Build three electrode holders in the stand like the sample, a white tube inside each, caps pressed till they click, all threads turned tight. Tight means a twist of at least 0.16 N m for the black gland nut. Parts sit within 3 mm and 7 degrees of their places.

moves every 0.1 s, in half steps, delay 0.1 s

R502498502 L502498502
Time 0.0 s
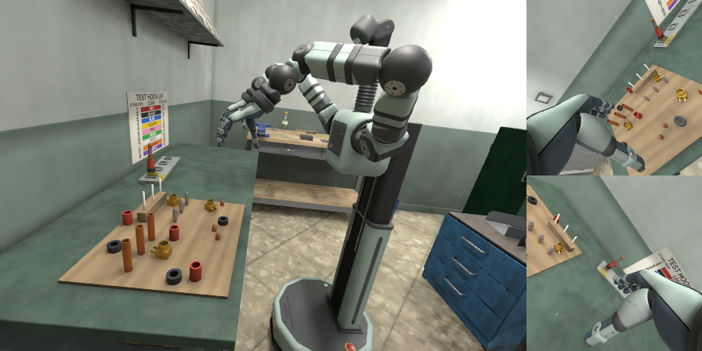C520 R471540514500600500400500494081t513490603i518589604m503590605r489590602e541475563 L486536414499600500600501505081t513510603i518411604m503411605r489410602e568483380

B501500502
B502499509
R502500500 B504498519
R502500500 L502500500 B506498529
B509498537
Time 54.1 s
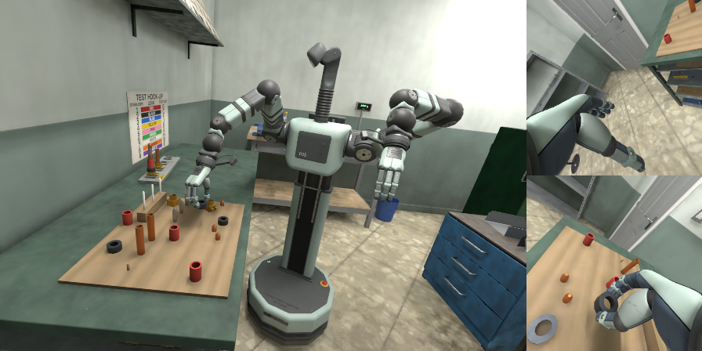C520 R459591434515599492451500413029t513517604i520559605m505558605r492536547e504502492 L582553405499600499541501591081t513510603i518411604m503411605r489410602e650501459

B459481501
B469485500
B478490500
B489495501
hold
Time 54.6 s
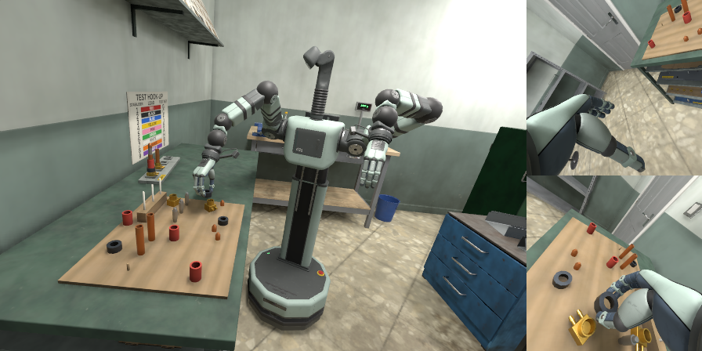C520 R459591448515599492451500413029t513517604i520559605m505558605r492536547e504502509 L582553419500600499541501591081t513510603i518411604m503411605r489410602e650501476

hold
hold
R502496506500500500500
hold
hold
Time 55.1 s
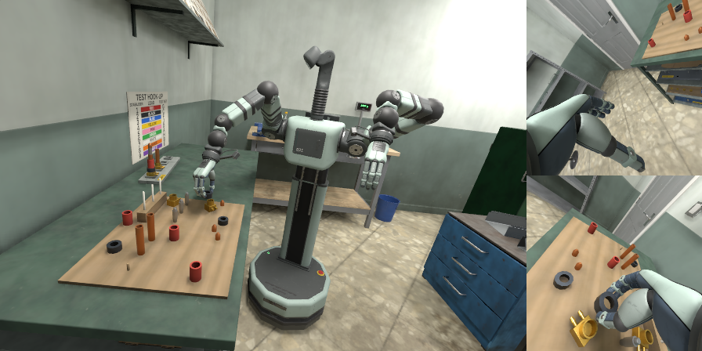C520 R459591448515599492451501413029t513517604i520559605m505558605r492536547e504501509 L582553419499600499541501591081t513510603i518411604m503411605r489410602e650501476

hold
hold
R487484515
R473468534 L500498504
R450464558
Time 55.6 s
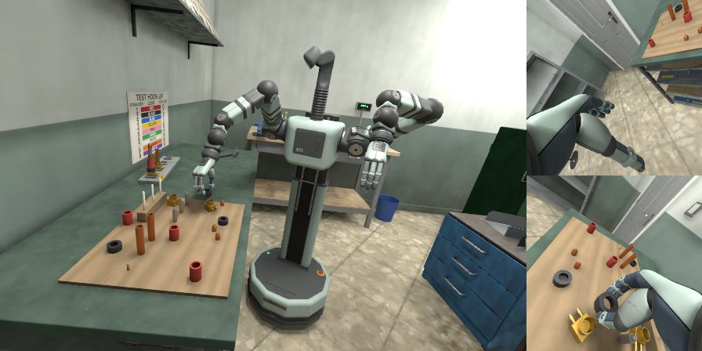C520 R455587451515599492451501413029t513517604i520559605m505558605r492536547e503499511 L582554418499600499541501591081t513510603i518411604m503411605r489410602e650501476

R438472575
R428478582
R424480582
R426478582
R428476584
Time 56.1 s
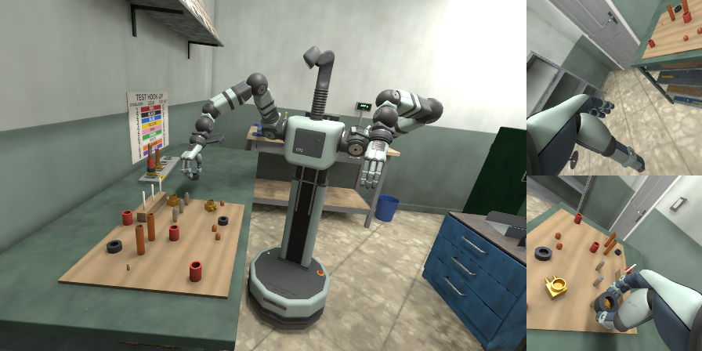C520 R436582472515599492451501413029t513517604i520559605m505558605r492536547e490494521 L582553419499600499541501591081t513510603i518411604m503411605r489410602e650501476

R428476584
R428476584
R428478582500502502500e451504542
R430478580e451508542
R428478582
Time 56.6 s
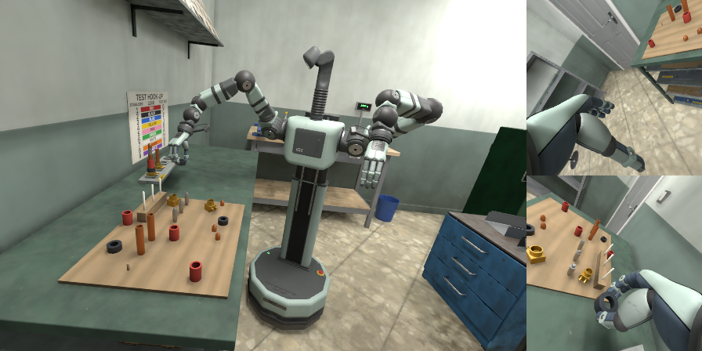C520 R417576494514599492450500413029t513517604i520559605m505558605r492536547e476493534 L582553419499600499541501591081t513510603i518411604m503411605r489410602e650501476

R430478582
R430476582
R430476582
R430478580
R430478580
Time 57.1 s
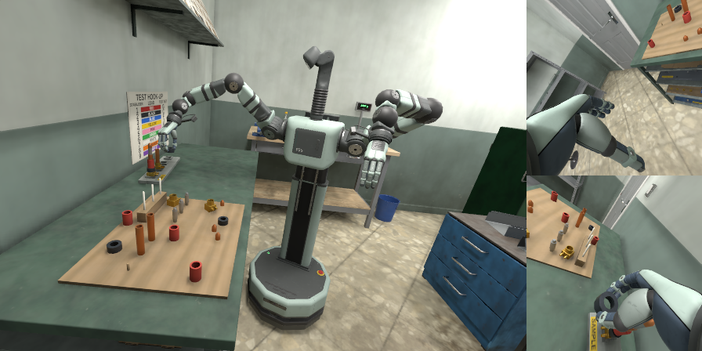C520 R398570515515599492450500413029t513517604i520559605m505558605r492536547e463498551 L582553419500600499541501591081t513510603i518411604m503411605r489410602e650501476

R430484582
R432494580
R432506578
R434514575
R449524560
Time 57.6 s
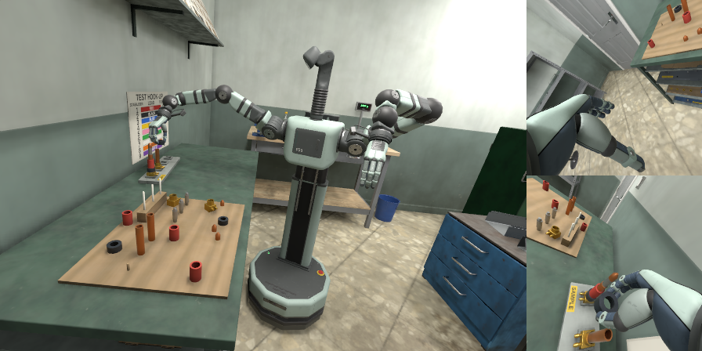C520 R380572535515599492450500413029t513517604i520559605m505558605r492536547e449516571 L582553419500600499541501591081t513510603i518411604m503411605r489410602e650501476

R469528539500502502500
R487516517
hold
R504496500
hold
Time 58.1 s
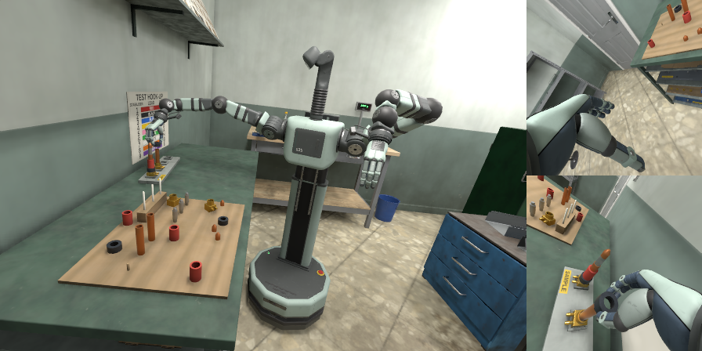C520 R377575538514599492450500414029t513517604i520559605m505558605r492536547e447524575 L582553419499600499541501591081t513510603i518411604m503411605r489410602e650501476

R504500502
R504508500
R504514500
R504516500498500498500
R504512500
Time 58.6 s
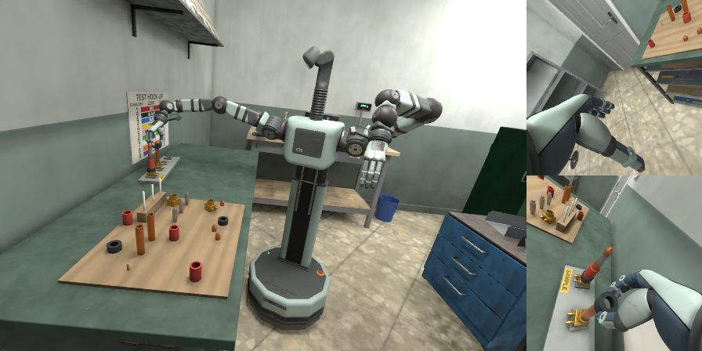C520 R377578538515599491450500414029t513517604i520559605m505558605r492536547e446525575 L582553419500600499541501591081t513510603i518411604m503411605r489410602e650501476

R504512500500500500500
R504512502
R504516502
R504522502
R504532500
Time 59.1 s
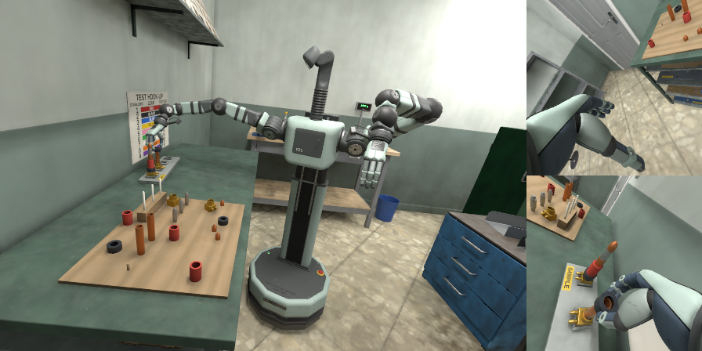C520 R377583538515599491450500414029t513517604i520559605m505558605r492536547e446526575 L582553419500600499541501591081t513510603i518411604m503411605r489410602e650501476

R504536502
R504522502
hold
hold
hold
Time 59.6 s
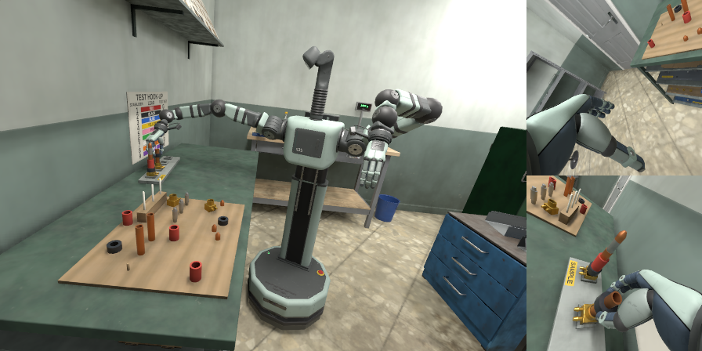C520 R377588538515598491450500414029t513517604i520559605m505558605r492536547e446528574 L582553419500600499541501591081t513510603i518411604m503411605r489410602e650501476

hold
hold
R506496502
R506494502
hold
R504496500
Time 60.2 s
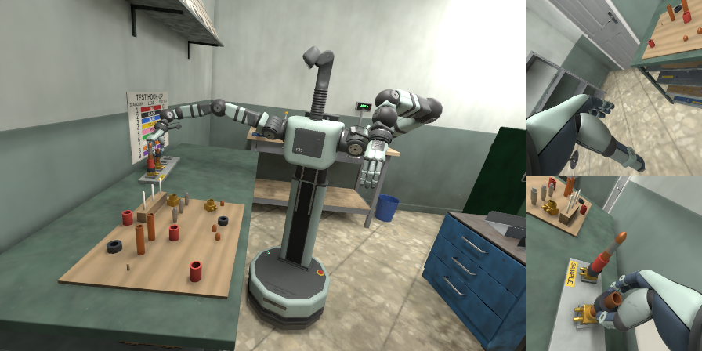C520 R377588538515598491450500414029t512517604i520559605m505558605r492536547e446527574 L582553419500600499541501591081t513510603i518411604m503411605r489410602e650501476

hold
hold
R504512502
R504524502
R504530502498500500500
R504524502
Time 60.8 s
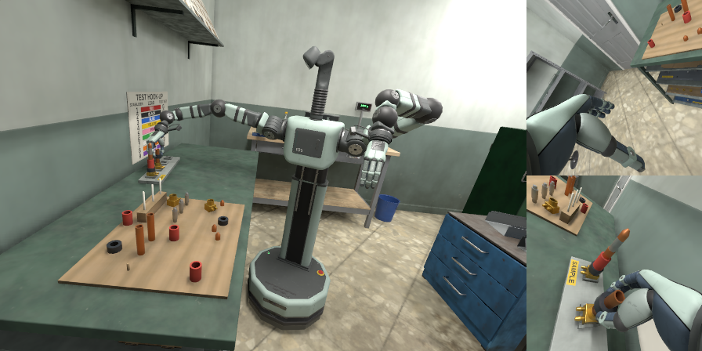C520 R377591538515598491450500414029t512517604i520559605m505558605r492536547e445529574 L582553419500600499541501591081t513510603i518411604m503411605r489410602e650501476

R504520502
R504514502
R502510500
R504508502
R504508502
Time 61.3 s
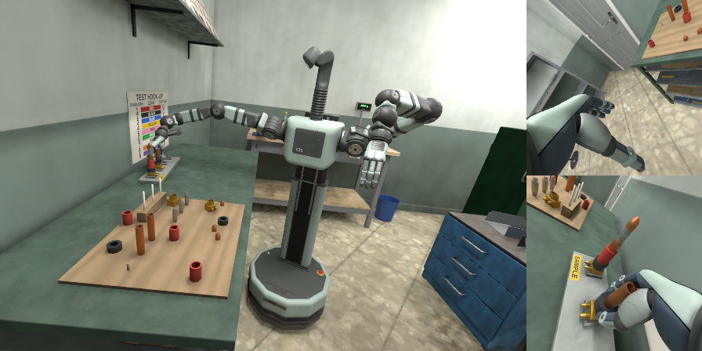C520 R377596538515598491450499414029t512517604i520559605m505558605r492536547e445532574 L582553419500600499541501591081t513510603i518411604m503411605r489410602e650501476

R504508500
hold
hold
Rt503515496
hold
R504500500500504500500
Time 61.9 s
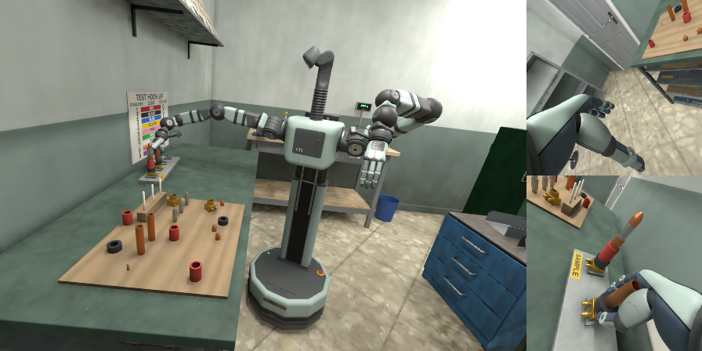C520 R377598538515598491449499414029t512517604i520559605m505559605r492536547e445532574 L582553419500600499541501591081t513510603i518411604m503411605r489410602e650501476

R506500498500522500500
R506500500500544500500e515424461
R506498500500568500500
R506498502500588500500
R508500501500602500500
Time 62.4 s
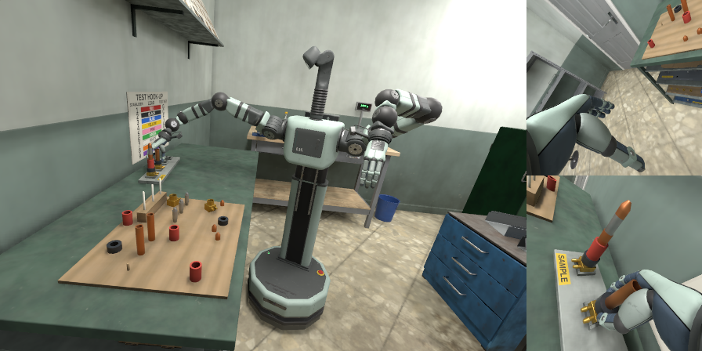C520 R377598538510598485416500446029t511517604i520558605m505558605r492536547e450514563 L582553419500600499541501591081t513510603i518411604m503411605r489410602e650501476

R508500501500612498500
R508500501500618498500t505515497i498493498
R508500499500618500500
R508500497500618500500
R508500497498620500500
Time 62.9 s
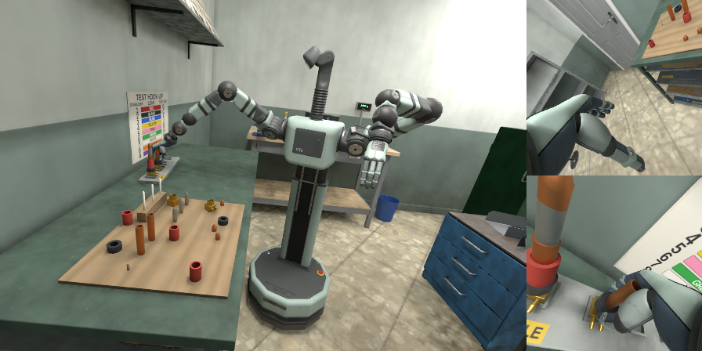C520 R377598538493598484411501545029t512518604i519560605m505559605r492536547e459506542 L582553419500600499541501591081t513510603i518411604m503411605r489410602e650500476

R506500496498594500500
R506500496500550500500
R504500498500516500500
hold
hold
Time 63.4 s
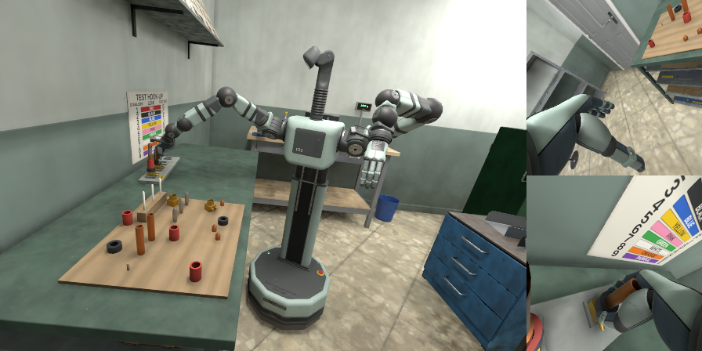C520 R378598539486598489438500578029t513518604i519560605m505559605r492536547e460512535 L582553419500600499541501591081t513510603i518411604m503411605r489410602e650500476

R504498498500496500500t501507499i500495499m500496499
R504494498500492500500t499500500i500499500m500499500
R504494498498480500500t500499500i500501500m500501500
R504494500496466502500
R502496502496436502500t500499500i499500500m500501500
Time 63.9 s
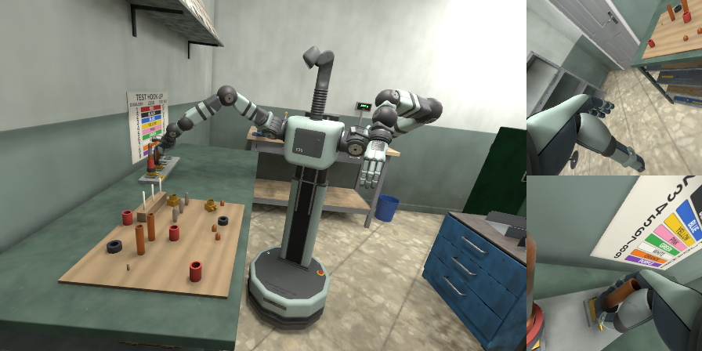C520 R378598538487598486427500569033t513517604i519562605m505561606r492536547e460508537 L582553419500600499541501591081t513510603i518411604m503411605r489410602e650501476

R500496502498410502500t500498500i499500500
R500498502496396502500t500496500i500503500m500503500
R500498502496394502500t500497500
R498498502496394502500t500499500m500502499
R498498500496392500500
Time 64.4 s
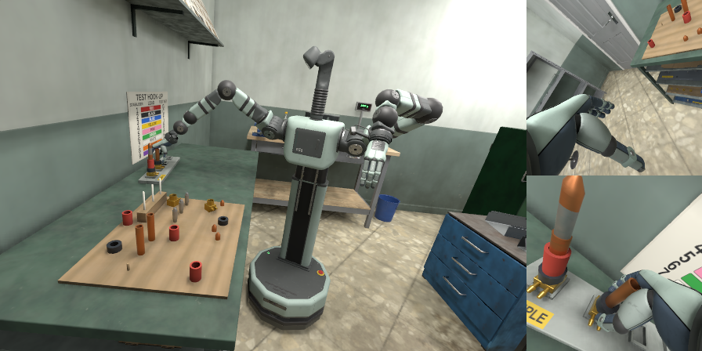C520 R378597538505598478403500476039t513514604i519565605m505565605r492536547e455506557 L582553419499600499541501591081t513510603i518411604m503411605r489410602e650501476

R498500500496394498500m500501500r500499504
R500500500496402498500i501500500
R502498506498434500500t500499500r500499504
Rr500499505
hold
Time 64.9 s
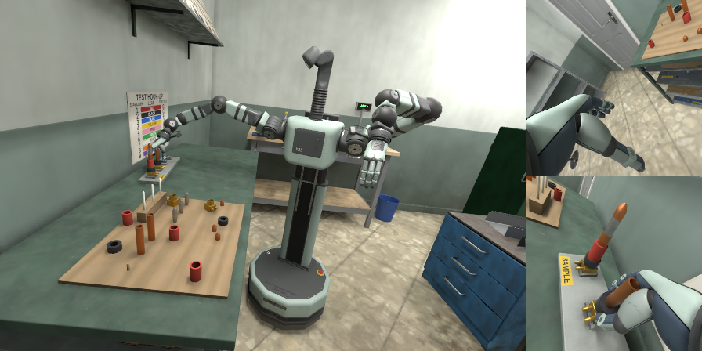C520 R377598538517597483432499427040t513513604i520565606m505566605r492534553e447524572 L582553419500600499541501591081t513510603i518411604m503411605r489410602e650501476

R504496500500500500500r500500503
Rr500500502
hold
R502500502
hold
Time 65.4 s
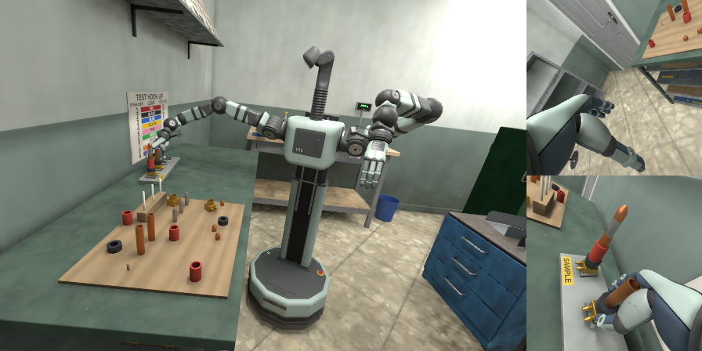C520 R377598538517597483432499427040t513513604i520565606m505566605r492534556e446524573 L582553419500600499541501591081t513510603i518411604m503411605r489410602e650501476

R504496500500494500500t500503501i500496500m500497500
R502498498500478498500t500505501i500495500m500495500
R500500500500470498500t500505500i500495500m500495500
R500500504500474498500t500505500i500494500m500495500
R502496504500484500500t499500500i500494500m500495500
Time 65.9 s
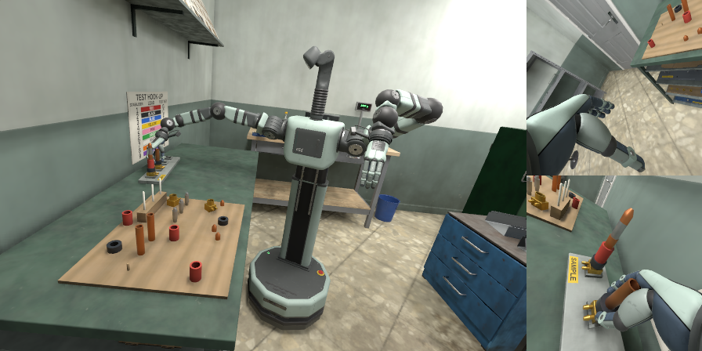C520 R377598538522597486446500416031t514516605i520559606m505560606r492534556e445535576 L582553419500600499541501591081t513510603i518411604m503411605r489410602e650501476

R504496502500500502500t499501500i500499500m500499500
R506496500500518500500t499507499i500497499m500498499r500500499
R506498500500536498500t500513497i499495498m500495498r500500497e510434477
R504498502498548500500t502516496i499493498m500493497
R504498504498552502500e518426452
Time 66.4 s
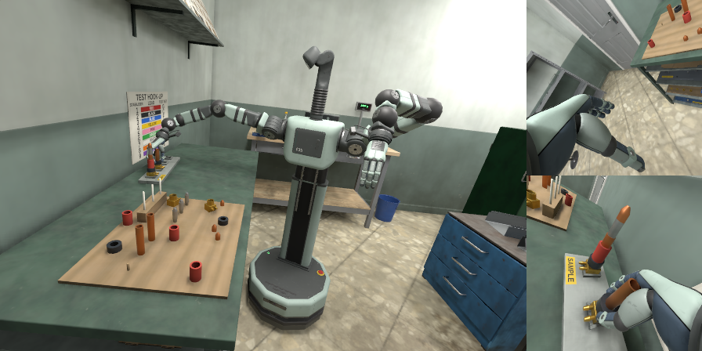C520 R377598538519597482430500429029t512518604i520558605m505560605r492534553e446524573 L582553419500600499541501591081t513510603i518411604m503411605r489410602e650501476

R502498504500564500500t503515497i499493499m500492498r500500498
R504500502500584498500r500500498
R506498504500598500500r500500498
R508500503500600500500
R508500501500602498500i499492498r500500498
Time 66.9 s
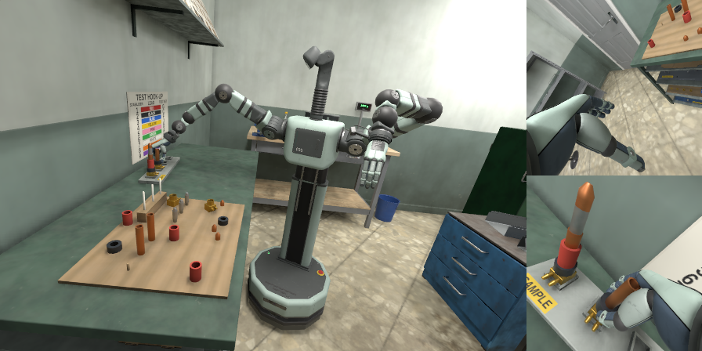C520 R377598538499596474400500506028t513518604i520558606m505560606r492534550e455506555 L582553419500600499541501591081t513510603i518411604m503411605r489410602e650501476

R508500501500602498500
R508500499500604498500
R508500499500604498500m500491497r500501498
R508500497500584498500
R508500497500542500500
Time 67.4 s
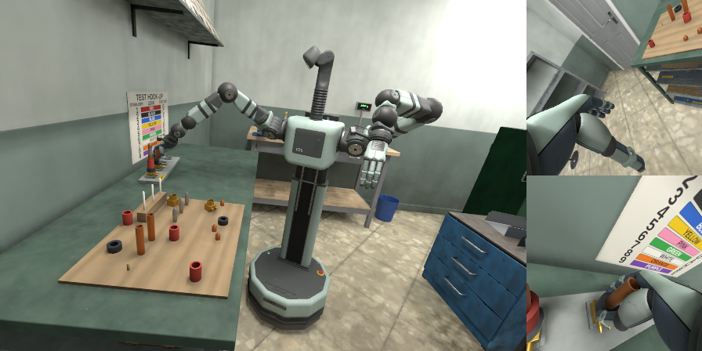C520 R377598538481596482433500575028t513518605i520558606m506560606r492535548e460508538 L582553419500600499541501591081t513510603i518411604m503411605r489410602e650500476

R506500500
Rr499501499
hold
Rt501508499i499496499m500496499
R506500500500496498500t499500500i500500501m500500501r501499501
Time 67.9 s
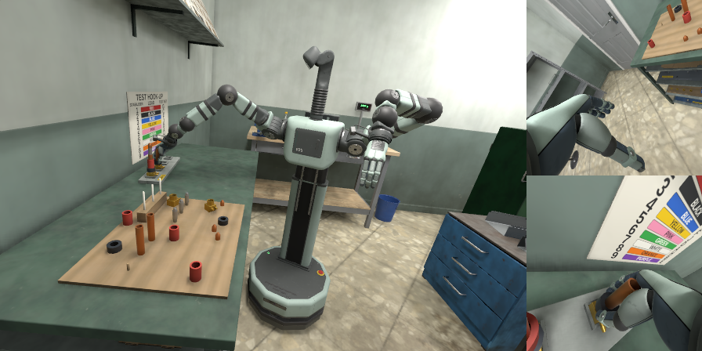C520 R377598538479596484437500578029t514518605i520558606m506560606r491536547e460509536 L582553419500600499541501591081t513510603i518411604m503411605r489410602e650501476

R506498500500488498500t500499500i500501500m500501500
R506498502500476498500
R504498502500452498500t500499500i500500499m500500499
R500498502500420500500t500499500i500500499m500501500
R498498502500400500500t500495500i500504500m500505500
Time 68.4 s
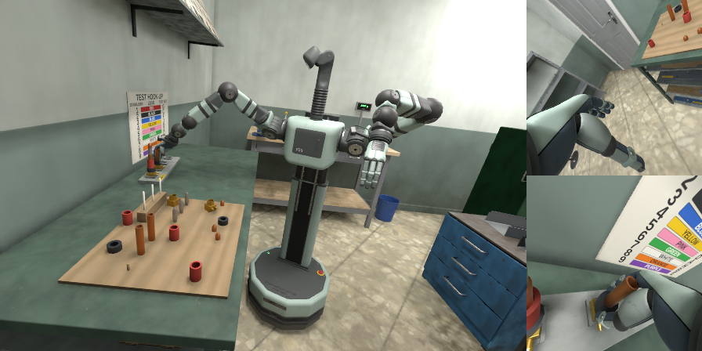C520 R378598538489597477409500542034t514516605i520562606m506563606r492535548e460505544 L582553419500600499541501591081t513510603i518411604m503411605r489410602e650501476

R500498502498394500500t499496500i499506500m500506500r500499504
R498498500498394500500m500503499r500499505
R496498500500392502500i500502499m500500499r500499505
R496500498500394502500t499500500i500499500r499500504
R500500498500396500500
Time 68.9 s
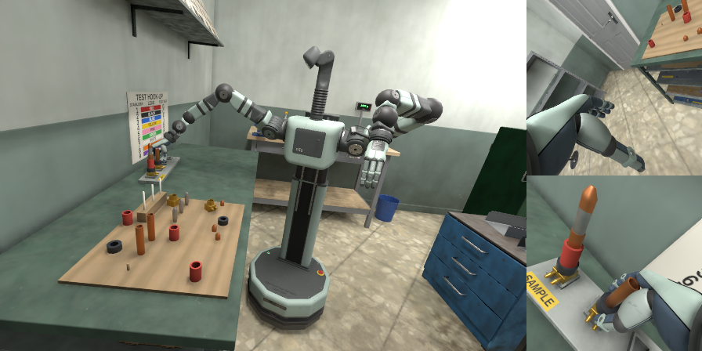C520 R378598537513597477413500450042t513512605i520567605m506566605r492533554e451512565 L582553419500600499541501591081t513510603i518411604m503411605r489410602e650501476

R502498502500416500500i500499500e465594571
R501496508500454502500t500501500r500500501
hold
hold
hold
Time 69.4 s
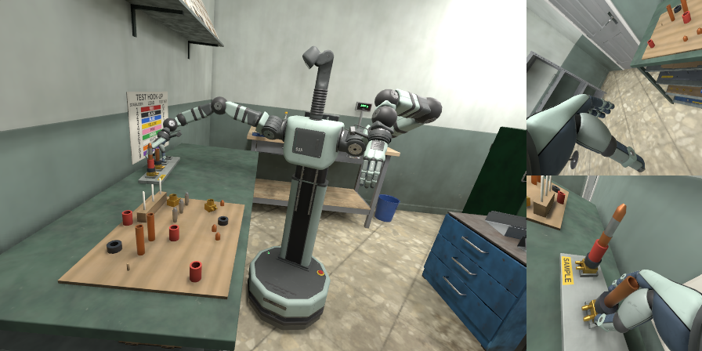C520 R378598538518597482432499427041t512513605i520566605m506566605r491534555e446525574 L582553419500600499541501591081t513510603i518411604m503411605r489410602e650501476

R502500498500486498500t500504499i500497500m500497500
R500500500500470496500t500506499i500495500m500495500
R498500504500470498500t500505500i500495500
R500496506500480500500t500499500i500495500m500496500
R504496502500494500500i500495500m500496500
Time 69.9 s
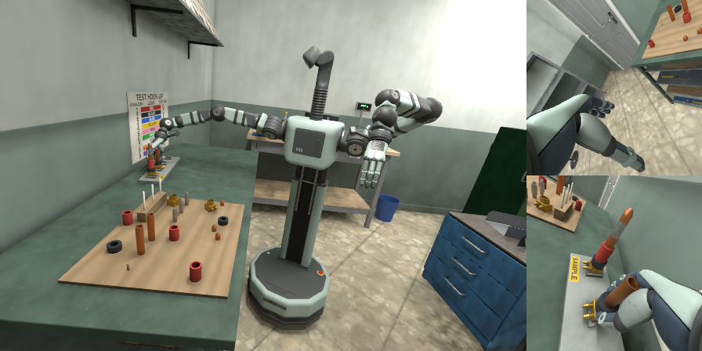C520 R377598538523596486447500415033t513516604i520561606m506561605r491534555e445536577 L582553419500600499541501591081t513510603i518411604m503411605r489410602e650500476

R506496500500508500500i500499500m500498500
R506498500500526500500t500506499i500498499
R506498502500538500500t501512499i499495499m500497499r500500498
R506496504498546500500t501514498m499495499
R504498504498548500500t502510498m499496498r500500497
